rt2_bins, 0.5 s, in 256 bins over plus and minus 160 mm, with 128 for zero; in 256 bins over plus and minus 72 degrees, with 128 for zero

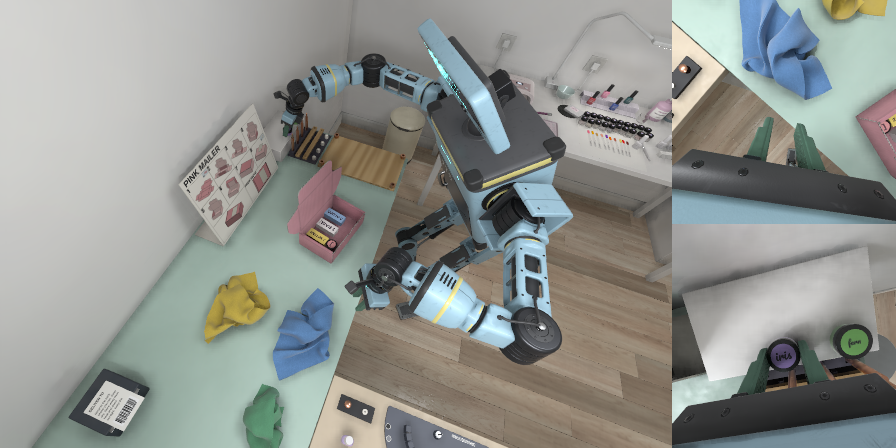R 626 -488 74, 21 -13 -97, -51 -86 0, 40. L 508 343 156, 27 -1 -96, -3 -100 0, 30. Base. Camera 701 658 1037, -16 -54 -82, -98 18 8

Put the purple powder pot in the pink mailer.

0 118 142 175 128 128 128 172 128 128 128 128 128 128 185 128 128 128
